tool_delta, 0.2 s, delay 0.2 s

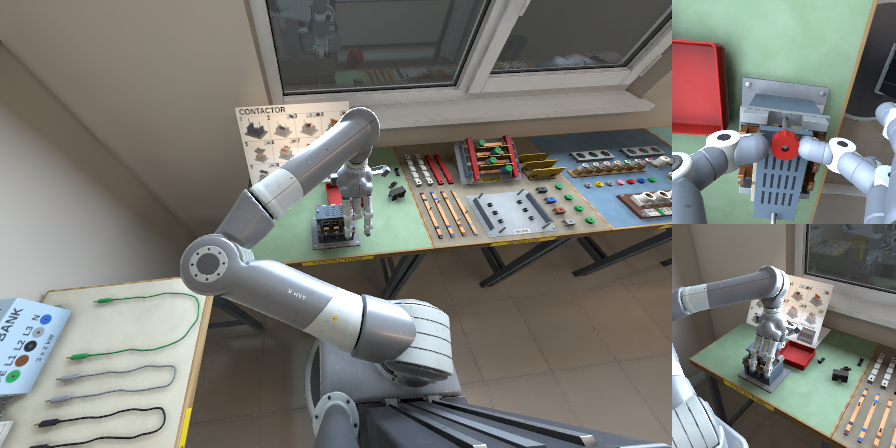R 49 571 450, 0 100 0, 19 0 -98, 25, tips 0 -25 157, 30 95 176, 0 23 160, -30 95 176. Base. Head -3 56. Camera 702, 0 83 56, 100 0 0

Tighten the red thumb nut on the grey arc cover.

R496494482499499481507t500497500i500520489m500504500r500524487 B500500500
